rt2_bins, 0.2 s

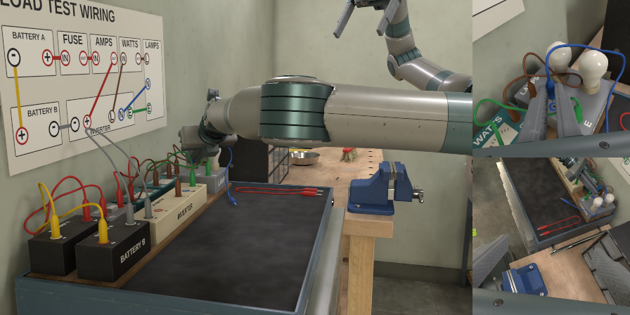R 391 -315 428, 33 56 -76, 86 -51 0, 128. L 793 -28 103, 54 -68 -50, -79 -62 0, 11. Base. Camera 362 1097 344, 26 -94 -20, -96 -27 -1

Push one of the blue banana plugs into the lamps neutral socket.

0 128 128 128 128 128 128 0 128 128 128 128 128 128 254 128 128 128
